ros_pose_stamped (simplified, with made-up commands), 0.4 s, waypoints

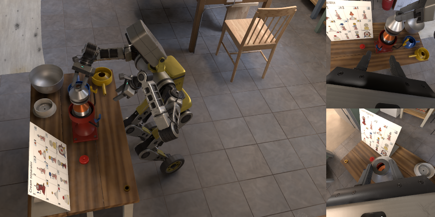R 497 -50 393, 57 41 -71, 58 -81 0, 46. L 351 133 433, 54 -39 -74, -59 -81 0, 52. Base. Camera 802 1161 1643, -39 -53 -76, -86 50 9
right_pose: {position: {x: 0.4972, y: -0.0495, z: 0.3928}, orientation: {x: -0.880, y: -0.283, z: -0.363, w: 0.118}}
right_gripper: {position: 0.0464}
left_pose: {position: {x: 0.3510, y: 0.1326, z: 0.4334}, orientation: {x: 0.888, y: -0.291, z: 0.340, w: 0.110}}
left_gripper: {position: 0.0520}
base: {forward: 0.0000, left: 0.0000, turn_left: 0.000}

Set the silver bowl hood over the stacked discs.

right_pose: {position: {x: 0.4978, y: -0.0490, z: 0.3334}, orientation: {x: -0.885, y: -0.280, z: -0.353, w: 0.115}}
right_gripper: {position: 0.0356}
left_pose: {position: {x: 0.3509, y: 0.1325, z: 0.4333}, orientation: {x: 0.888, y: -0.291, z: 0.340, w: 0.110}}
base: {forward: -0.0001, left: 0.0000, turn_left: 0.000}
